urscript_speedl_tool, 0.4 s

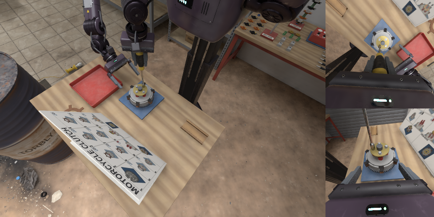R -150 603 490, 64 54 -55, -66 0 -75, 110. L -71 439 447, -1 100 1, -100 -1 3, 29. Base. Camera 1539, 4 88 47, 100 -4 0

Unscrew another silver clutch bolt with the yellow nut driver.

speedl(in_tool([0.000, 0.001, 0.001, 0.00, 0.00, 0.00]), a=5) # right
rq_move(0) # right
speedl(in_tool([-0.001, -0.004, 0.000, -0.03, -0.01, -2.21]), a=5) # left
rq_move(254) # left
set_base([0.000, 0.000, 0.000])
